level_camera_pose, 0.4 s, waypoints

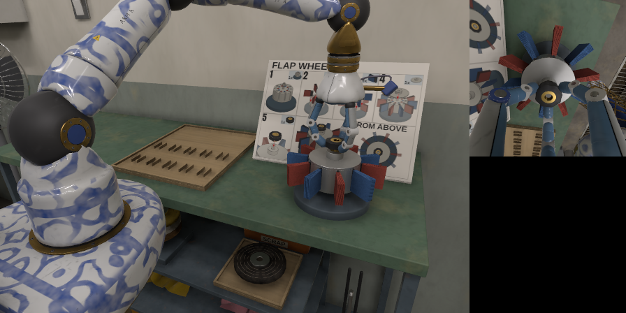R 204 267 623, 1 100 0, -72 1 -69, 38, tips 0 -26 146, 24 15 146, -22 14 146. Base. Camera 411, -2 43 90, 100 5 0
R551567406501600500428501431038t500500500i500500500m500500500 B500500500

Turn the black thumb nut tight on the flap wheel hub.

R551567405501600500409501459045t500495500i503501500m495502500
